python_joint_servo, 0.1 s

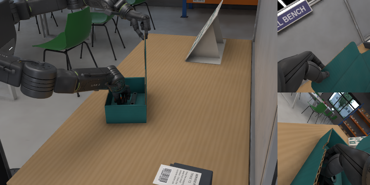R joints 76 21 -100 71 111 -39 -52, 557 11 16, 7 5 -100, 7 100 5, 16, tips 13 25 104, 18 54 106, 4 54 105, -10 54 102, -23 56 92. L joints 94 35 -88 87 62 -41 49, 670 57 288, 28 -31 -91, -88 29 -37, 0, tips 14 -32 104, 14 -42 105, 5 -38 53, -8 -35 48, -18 -34 44. Torso joints 683. Base. Camera 686 -1084 664, -4 88 -48, 100 2 -4
right.servo_j([1.319, 0.372, -1.739, 1.241, 1.936, -0.679, -0.914])
right.gripper.move(0.016)
right.move_thumb(0.013, 0.025, 0.104)
right.move_index(0.018, 0.054, 0.106)
right.move_middle(0.004, 0.054, 0.105)
right.move_ring(-0.010, 0.054, 0.102)
right.move_little(-0.023, 0.056, 0.092)
left.servo_j([1.649, 0.609, -1.533, 1.520, 1.084, -0.723, 0.860])
left.gripper.move(0.000)
left.move_thumb(0.014, -0.032, 0.104)
left.move_index(0.014, -0.042, 0.105)
left.move_middle(0.005, -0.038, 0.053)
left.move_ring(-0.008, -0.035, 0.048)
left.move_little(-0.018, -0.034, 0.044)
torso.move(0.683)
base.move(0.000, 0.000, 0.000)

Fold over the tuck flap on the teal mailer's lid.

right.servo_j([1.305, 0.371, -1.736, 1.231, 1.941, -0.677, -0.929])
right.gripper.move(0.021)
right.move_thumb(0.015, 0.020, 0.105)
right.move_index(0.017, 0.054, 0.105)
right.move_middle(0.004, 0.053, 0.105)
right.move_little(-0.023, 0.057, 0.092)
left.servo_j([1.649, 0.607, -1.533, 1.517, 1.086, -0.720, 0.857])
left.move_thumb(0.016, -0.057, 0.091)
left.move_index(0.020, -0.017, 0.089)
left.move_ring(-0.008, -0.035, 0.047)
left.move_little(-0.018, -0.035, 0.043)
